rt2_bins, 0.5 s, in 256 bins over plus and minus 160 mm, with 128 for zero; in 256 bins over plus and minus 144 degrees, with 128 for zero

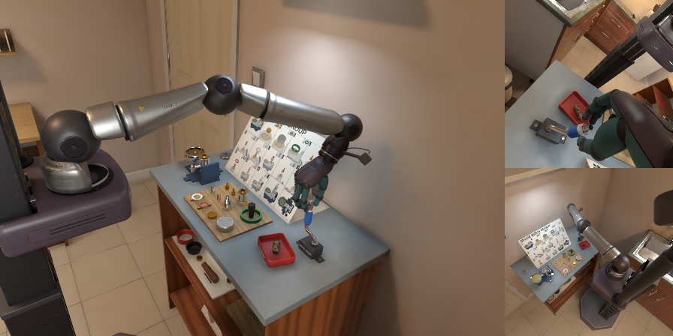R 591 -231 154, 5 0 -100, -99 11 -5, 27, tips 15 25 124, 23 67 125, 6 68 125, -10 41 66, -21 40 59. Base. Camera -29 -757 713, 53 69 -49, 81 -58 6

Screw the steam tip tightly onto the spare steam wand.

0 129 128 128 128 128 178 183 128 128 128 128 128 128 128 128 128 128 128 128 128 128 128 128 128 128
